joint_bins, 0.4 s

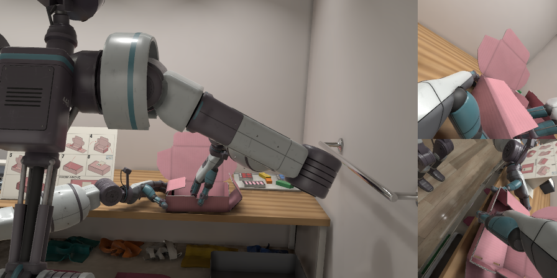R joints 28 64 -14 122 62 -76 -53, 545 -407 855, 24 -45 -86, 18 89 -42, 31, tips 88 108 107, 45 154 139, 6 165 147. L joints 38 18 -51 105 16 -26 84, 589 -229 823, 1 -94 -34, -100 -1 -1, 119, tips 22 44 130, 30 -160 130, 6 -160 132. Torso joints 475. Base. Camera -930 -379 1329, 98 1 -17, 2 -100 3

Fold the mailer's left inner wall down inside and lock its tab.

128 128 128 128 128 127 128 24 128 128 128 126 126 129 129 126 128 115 118 136 132 106 122 134 255 128 128 128 128 129 128 128 128 128 128 128 128 128
